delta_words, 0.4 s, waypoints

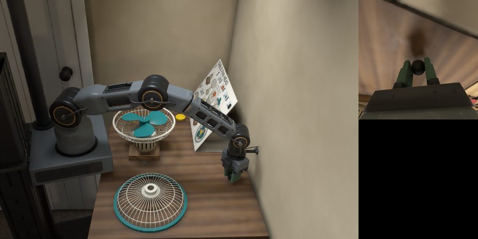R 248 857 889, 0 100 -1, 54 -1 -84, 29. Base. Camera 901, 3 56 83, 100 -5 0

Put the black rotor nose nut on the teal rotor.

R left 28 up 96 away 14 ccw 5 close 7
